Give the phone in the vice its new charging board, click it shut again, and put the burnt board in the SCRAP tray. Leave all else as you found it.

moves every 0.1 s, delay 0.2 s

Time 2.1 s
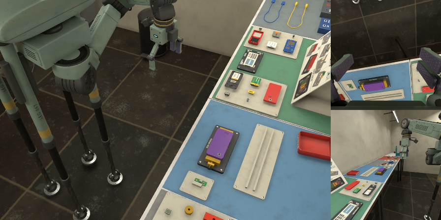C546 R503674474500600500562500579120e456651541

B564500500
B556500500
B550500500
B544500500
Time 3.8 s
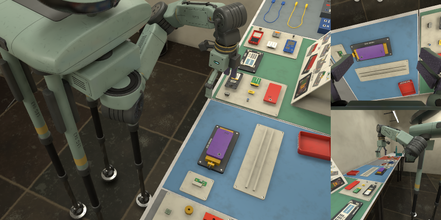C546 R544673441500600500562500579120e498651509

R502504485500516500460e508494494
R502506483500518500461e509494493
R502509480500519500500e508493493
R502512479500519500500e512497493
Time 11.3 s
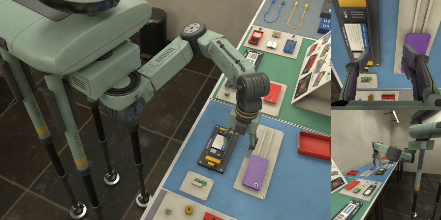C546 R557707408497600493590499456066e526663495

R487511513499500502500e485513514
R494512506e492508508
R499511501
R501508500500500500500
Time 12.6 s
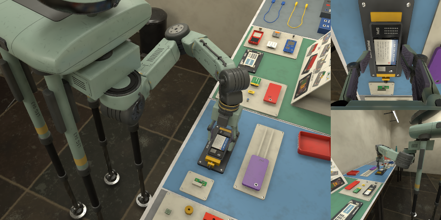C546 R547714418494599489590500456060e514671506

hold
hold
R500500500500500500495
R500498500
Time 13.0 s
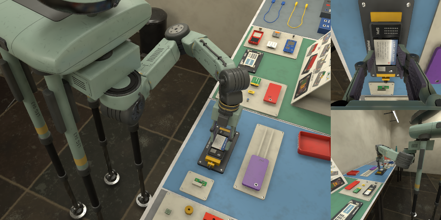C546 R547714418495599489590500456043e514671506

R500494500
R500491500
R500489500
R506489499
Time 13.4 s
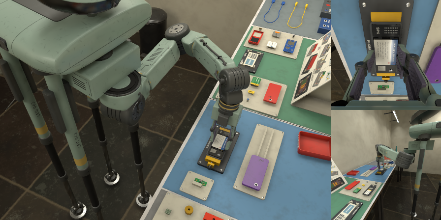C546 R547713418495599489590500456043e514671506

R514491498
R525494497e512493490
R536497496
R543499495
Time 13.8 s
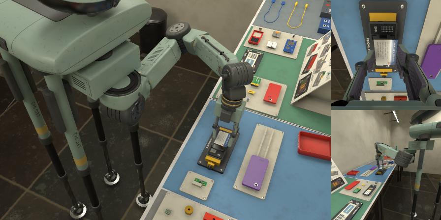C546 R550709418494599489590500456043e516669505

R547502495
R549505495e522499480
R546509495
R538511495
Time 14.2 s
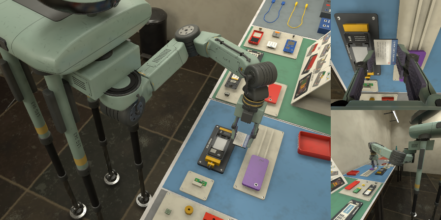C546 R567708416494599489590501456043e525669498

R526514497
R515516498
R506514499
R501510500
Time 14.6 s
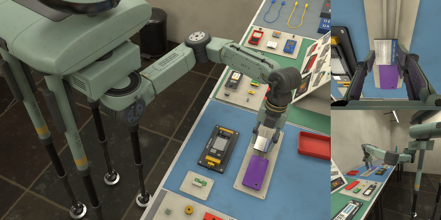C546 R583713415494599489590501456043e532670491

R500507500
R500505500
hold
hold
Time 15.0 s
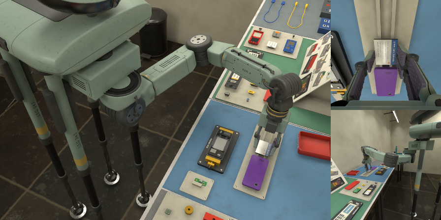C546 R584717414495599489590500456043e533673491

R500501500500500500515
Re499498501
hold
hold
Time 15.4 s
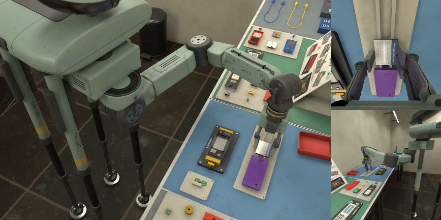C546 R584718414495599489590500456044e533673491

hold
hold
R500496500
R500488500
R497483502
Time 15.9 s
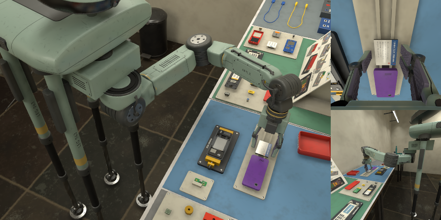C546 R584718414495599489590500456058e532673491

R492482504
R483484508e489489509
R472486513e481491517
R463490517e475497523
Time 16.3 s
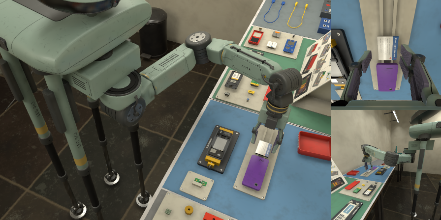C546 R583712415495599489590500456058e532670492

R458494520e471501525
R458498520e469503525
R459502519e469505523
R465505516e473507519
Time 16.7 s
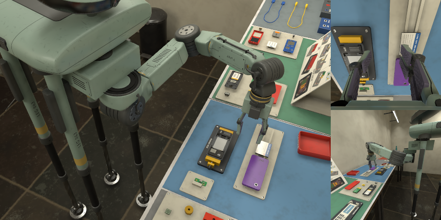C546 R569707422496599489590499456058e521668500

R474510512e479508514
R484512507
R493512503
R499510501
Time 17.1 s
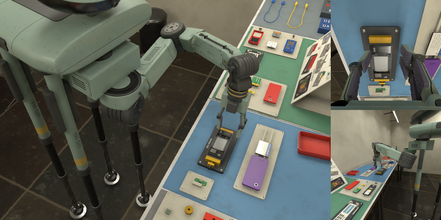C546 R554709428496599489590499456058e510671509

R501508500
R500505500
hold
R500501500
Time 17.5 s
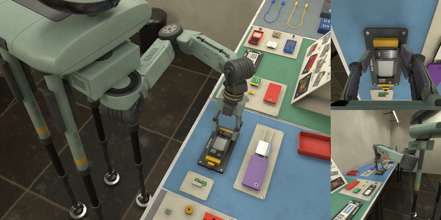C546 R553714429495599489590500456058e508674510

hold
hold
R500499500500500500481
hold
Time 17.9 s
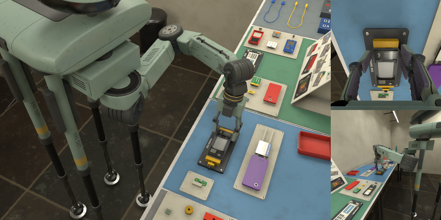C546 R553715429495599489590500456058e508674510

R500500500
hold
hold
hold
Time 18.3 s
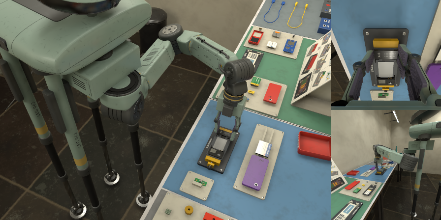C546 R553714429495599489590500456047e508674510

hold
hold
R500499500
R500496500
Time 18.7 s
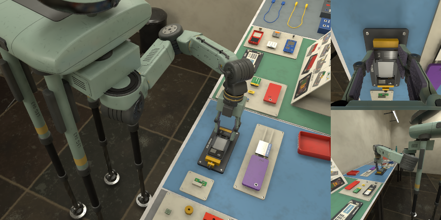C546 R553714429495599489590500456047e508674510

R500493500
R500489500
R500489500
R501490500
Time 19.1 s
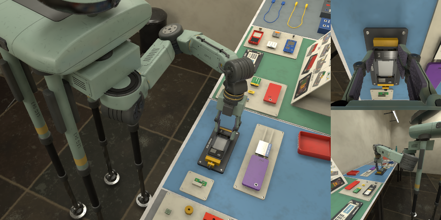C546 R553712429495599489590500456047e508674510

R506490500
R515492500e508492494
R527495500e513492491
R539497500e520494486
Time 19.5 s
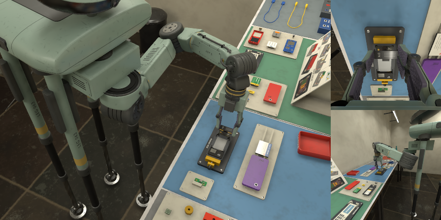C546 R554708429495599489590500456047e509672509

R547500500e524499484
R551504500e527502481
R550508501e525502481
R548512501e524505481
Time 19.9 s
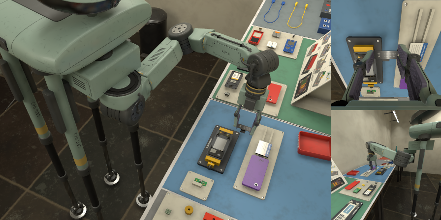C546 R571707429494599489590501456047e517669504

R539515500e519505484
R527520500
R515519501
R506515500
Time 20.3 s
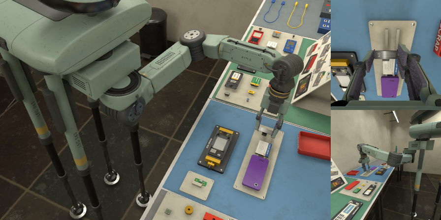C546 R589713429494599489590501456047e527671496

R501511500
R499508500
hold
R499507500
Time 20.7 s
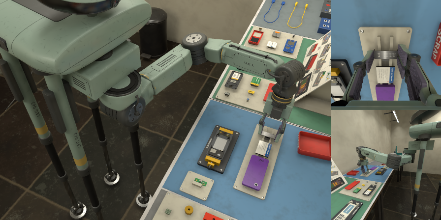C546 R592718429495599488590499456047e529674495

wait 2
R499503500
R499501500
R499503500
R499506500
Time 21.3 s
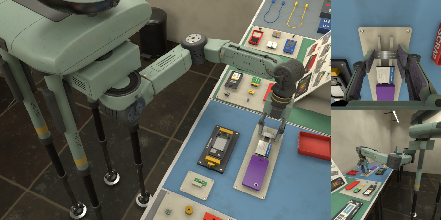C546 R592718429495599488590499456047e528675495

R500505500
hold
hold
R500502500500500500510
R500502501500500500507
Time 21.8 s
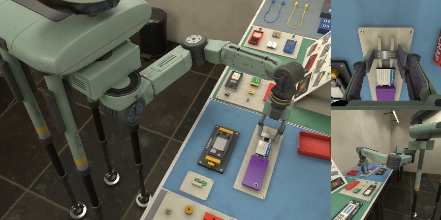C546 R592719429495599489590500456047e529675495

hold
R500500500
R500495500
R500488500e500491499
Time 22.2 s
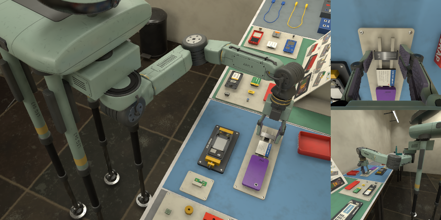C546 R592719430495599489590500456054e529676495

R497482500e499487499
R491481500501500500500
R480482501502500499500
R467483502503500499500
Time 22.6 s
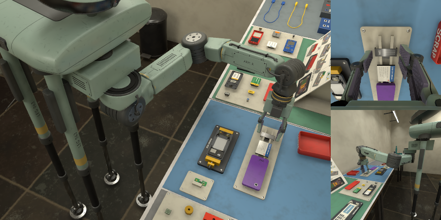C546 R591715430495599489590500456054e528673495

R457487502504500499500e478486516
R452492502504500498500e470474518
R451496502504500498500e469476517
R451498502504500499500e472484515
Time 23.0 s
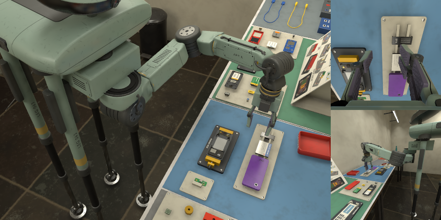C546 R579708430497600493590500456054e522668500

R458501502503500500500e478492511
R468504501502500500500e483496509
R478507501
R490508500
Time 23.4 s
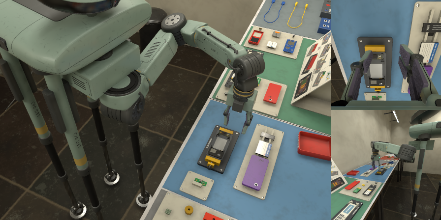C546 R559707431500600499590500456054e510660506

R498507500
R501504500
hold
hold
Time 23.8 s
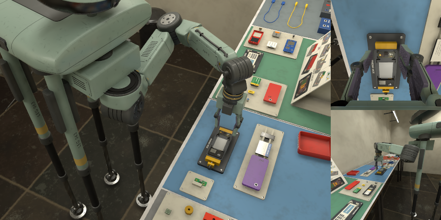C546 R553710431500600500590500456054e507661508

R500502500500500500460
R499504500500499500460
R499505500500499500460
R500505500500500500464
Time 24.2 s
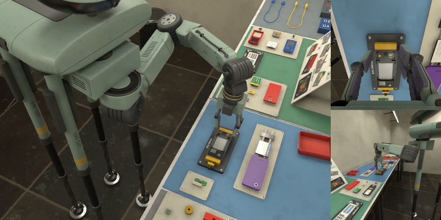C546 R554711431500600500590500456051e507662508

R500504500
R500503500
R500502500
R500503500
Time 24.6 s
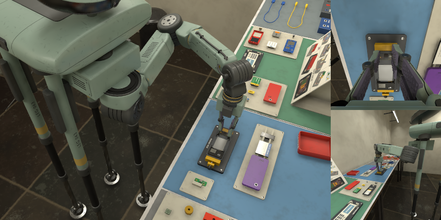C546 R553713431500600500590500457019e507663508

R500506500
R500507500
R500505500
hold
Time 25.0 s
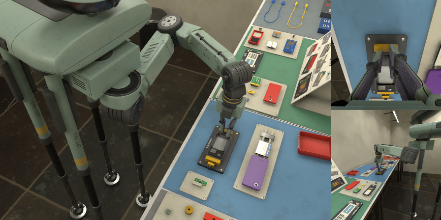C546 R553714431500600500590500457012e508664508

hold
R500505500500500500496
hold
hold
hold
